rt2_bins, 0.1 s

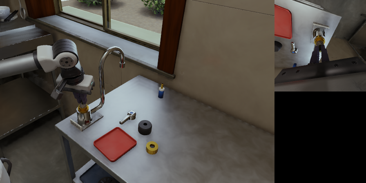R 605 255 112, 24 18 -95, -57 82 1, 9. Base. Camera 306 -305 584, 60 56 -57, 71 -70 5

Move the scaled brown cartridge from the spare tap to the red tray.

0 128 128 137 128 128 128 254 128 128 128
